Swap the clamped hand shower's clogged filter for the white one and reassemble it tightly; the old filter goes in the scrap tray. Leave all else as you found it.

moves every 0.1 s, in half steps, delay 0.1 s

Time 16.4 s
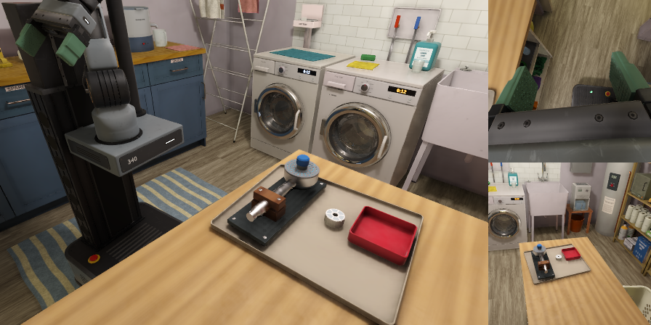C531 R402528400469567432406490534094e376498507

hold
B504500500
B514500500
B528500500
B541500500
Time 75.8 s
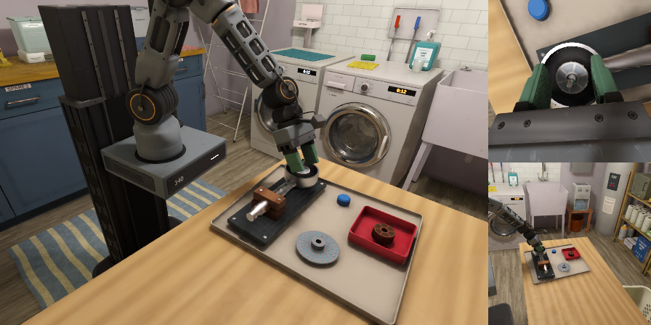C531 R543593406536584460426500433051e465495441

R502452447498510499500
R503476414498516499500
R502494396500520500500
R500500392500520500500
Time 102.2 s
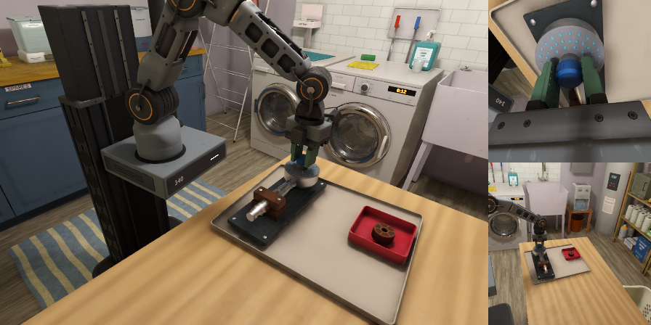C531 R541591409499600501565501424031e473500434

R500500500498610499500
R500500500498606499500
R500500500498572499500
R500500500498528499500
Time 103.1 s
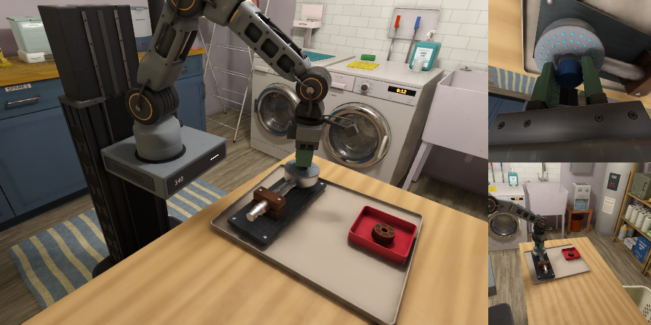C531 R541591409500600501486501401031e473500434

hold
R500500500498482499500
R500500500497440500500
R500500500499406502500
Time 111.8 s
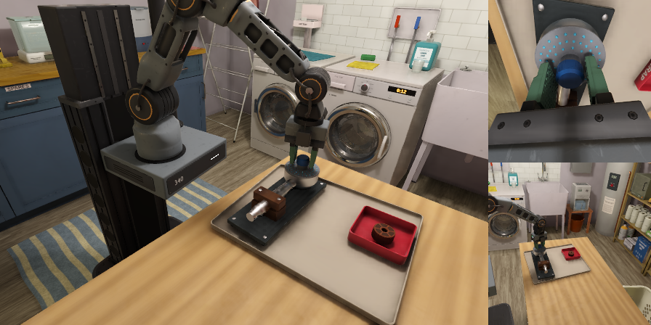C531 R541592409500600500593500464039e473500434

R498498499500392500500
R500500500500392500500
R500500500499390502500
R500500500499390502500
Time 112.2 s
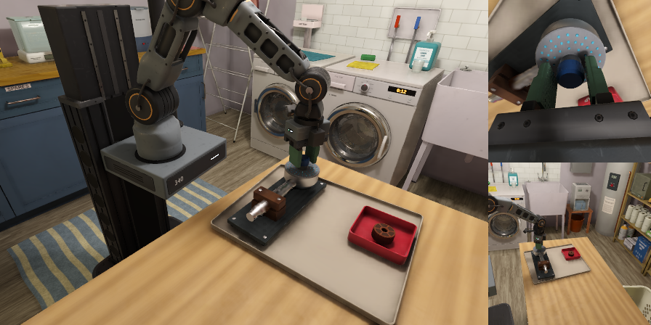C531 R541592409500600500584500554039e473500434

R500500500500408500500
R500500500500450500500
hold
hold
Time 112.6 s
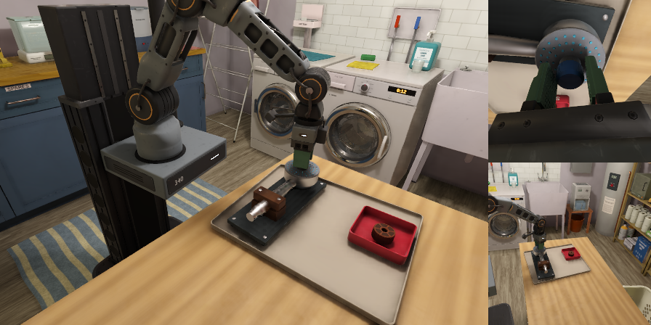C531 R541592409500600500535500594039e473500434

R500500500500502500486
hold
hold
hold
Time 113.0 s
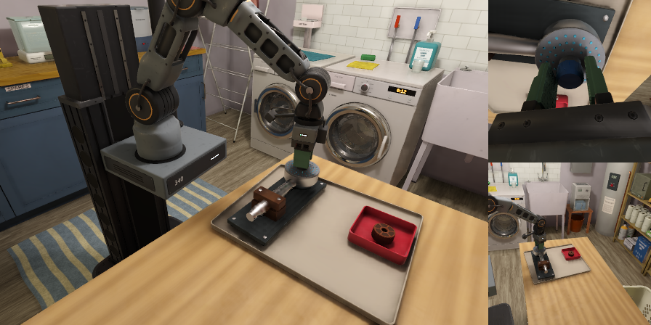C531 R541592409500600500535500594033e473500434

hold
hold
R500500500500516500500
R500500500500554500490
R500500500500584500500
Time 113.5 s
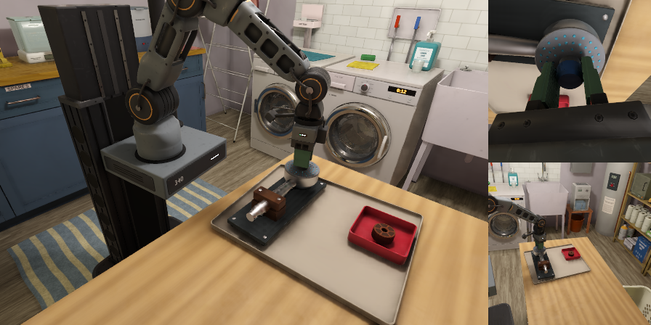C531 R541592409500600500540500592031e473500434

R500500500501596498500
R500500500501598498500
R500500500501598498500
R500500500501598498500
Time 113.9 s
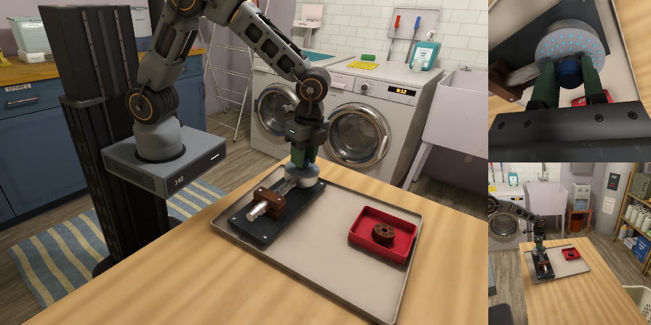C531 R541592409500600500584500554031e473500434

R500500500501598498500
R498500499500594497500
R498500499500582497500
R498500499500568497500
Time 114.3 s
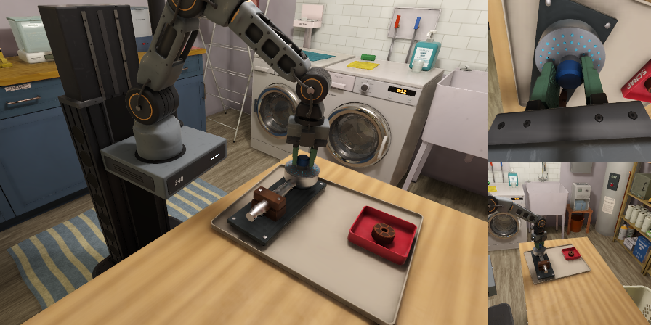C531 R541592409499600500598501482031e473500434

R498500499500552497500
R498500499500536497500
R498500499500520497500
hold
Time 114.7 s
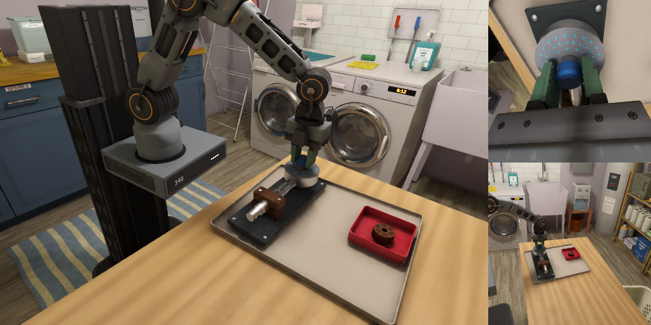C531 R541592409499600501579501439031e474500434

hold
R498500499500502497514
hold
hold
hold
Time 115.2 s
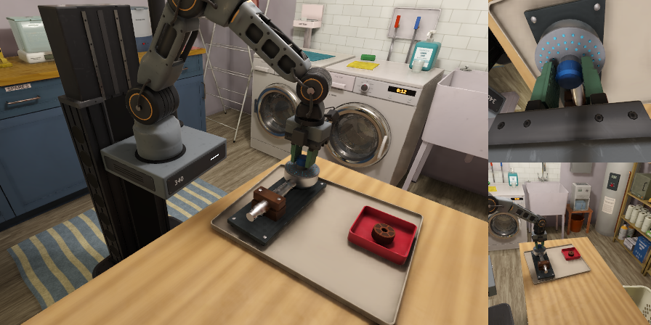C531 R541592409499600501578501437031e474500434

R500500500498502499500
hold
R502492501500500500525
R502474501
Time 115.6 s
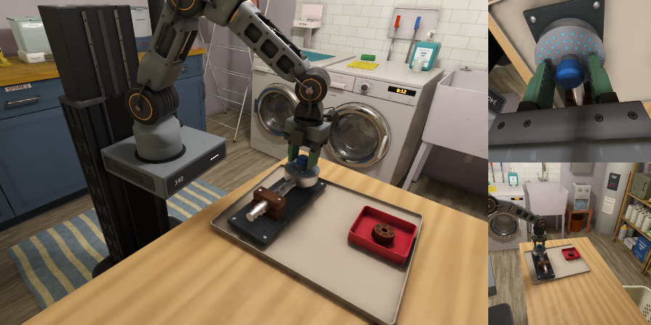C531 R541592409500600500577500436045e473500434

R497458500498500496500
R489450504494500485500
R481446508491500477500
R475448508490500471500
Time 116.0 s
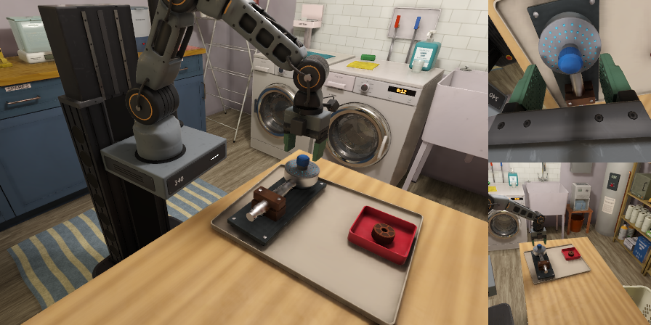C531 R541586409503600499577497436070e467497436

R474454510488500467500
R474456510487500469500
R477458509487500471500
R482468506492500478500
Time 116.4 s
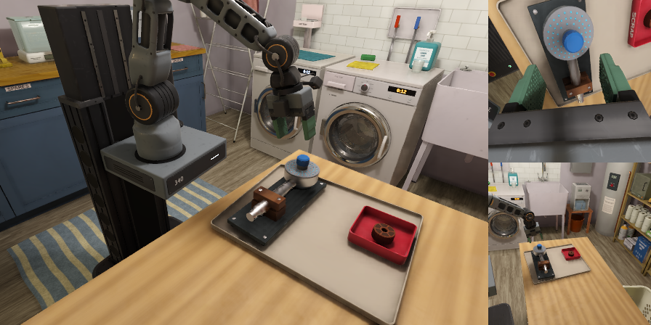C531 R535575411526596490574474437070e449491443

R488480506496500486500
R496492502498500493500
hold
hold
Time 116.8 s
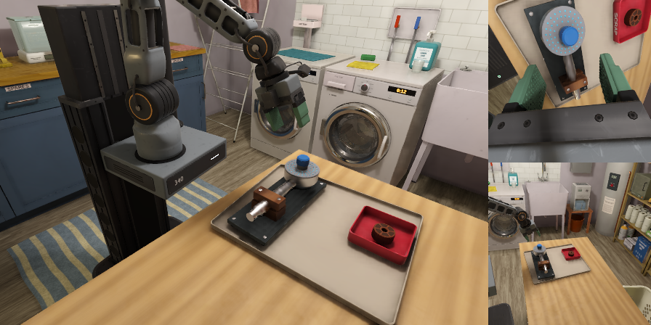C531 R532569412540590485569460439070e440490447

hold
hold
hold
hold
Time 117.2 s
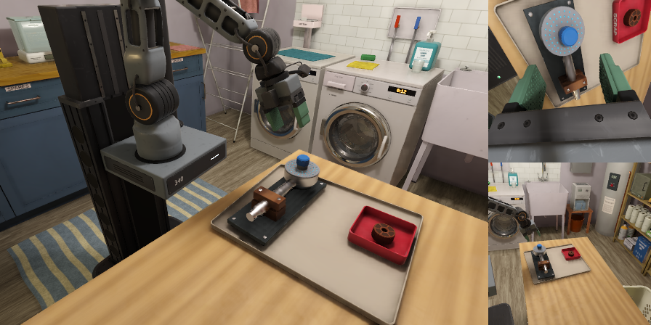C531 R532569412540590485569460439070e440490447

hold
hold
hold
hold
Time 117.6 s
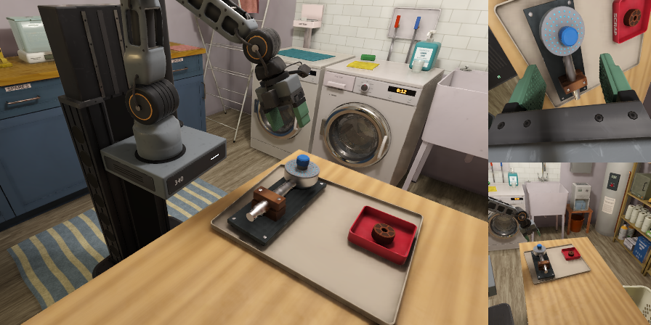C531 R532569412540591485569460439070e440490447

done
